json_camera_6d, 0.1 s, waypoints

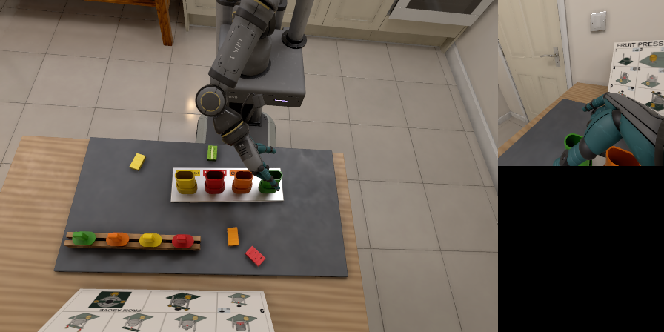R 61 6 721, 67 30 68, 5 89 -44, 59, tips 12 -9 104, 13 88 104, 5 37 63. Base. Camera 782, 10 -44 -90
{"arm": {"position": [0.061, 0.006, 0.721], "rotation": [0.745, -0.332, -0.579, 0.054, 0.895, -0.443], "gripper": 0.059, "thumb": [0.012, -0.009, 0.104], "index": [0.013, 0.088, 0.104], "middle": [0.005, 0.037, 0.063]}, "base": [0.000, 0.000, 0.000]}

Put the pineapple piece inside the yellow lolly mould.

{"arm": {"position": [0.055, 0.002, 0.712], "rotation": [0.744, -0.332, -0.580, 0.053, 0.894, -0.444], "gripper": 0.047, "thumb": [0.012, 0.003, 0.104], "index": [0.013, 0.081, 0.105], "middle": [0.005, 0.037, 0.062]}, "base": [0.001, 0.001, 0.000]}
